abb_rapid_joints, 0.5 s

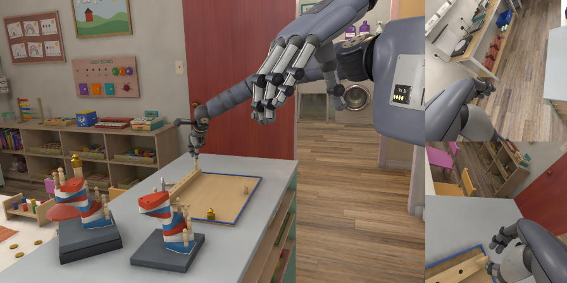R joints 59 74 -91 47 63 -49 84, 404 -803 105, 0 0 -100, 0 -100 0, 19, tips 15 30 124, 23 64 125, 6 64 125, -10 40 66, -21 39 60. L joints 97 47 -67 114 72 -98 61, 519 178 464, 0 0 -100, -100 0 0, 96, tips 15 12 123, 21 -106 124, 4 -106 125, -13 -107 122, -28 -104 102. Torso joints 796. Base. Camera 760 546 541, -30 -92 -26, -95 32 -5
T_ROB_R: MoveAbsJ [58.7,74.3,-90.7,46.9,63.4,-49.3,83.6], vmax, fine, tool0;
T_ROB_R: g_MoveTo 19.5;
T_ROB_R: Set_thumb [15.1,29.7,124.1];
T_ROB_R: Set_index [23.4,64.1,125.4];
T_ROB_R: Set_middle [6.2,64.3,125.4];
T_ROB_R: Set_ring [-9.7,40.0,66.0];
T_ROB_R: Set_little [-21.0,38.9,59.9];
T_ROB_L: MoveAbsJ [96.7,47.2,-67.0,114.0,71.5,-97.8,61.5], vmax, fine, tool0;
T_ROB_L: g_MoveTo 96.0;
T_ROB_L: Set_thumb [15.1,12.0,123.1];
T_ROB_L: Set_index [21.1,-105.7,124.2];
T_ROB_L: Set_middle [4.0,-106.2,125.3];
T_ROB_L: Set_ring [-12.5,-106.9,121.5];
T_ROB_L: Set_little [-28.1,-104.4,102.2];
Set_torso [796.3];
Set_base [0.0,0.0,0.0];

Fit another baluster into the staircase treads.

T_ROB_R: MoveAbsJ [56.9,72.2,-90.7,44.1,64.1,-47.5,83.8], vmax, fine, tool0;
T_ROB_R: g_MoveTo 19.6;
T_ROB_R: Set_thumb [15.2,29.0,124.6];
T_ROB_R: Set_index [23.6,64.7,125.2];
T_ROB_R: Set_middle [6.1,64.2,125.8];
T_ROB_R: Set_ring [-10.1,40.0,66.4];
T_ROB_R: Set_little [-20.7,38.9,60.0];
T_ROB_L: MoveAbsJ [96.7,47.2,-67.0,114.0,71.5,-97.8,61.4], vmax, fine, tool0;
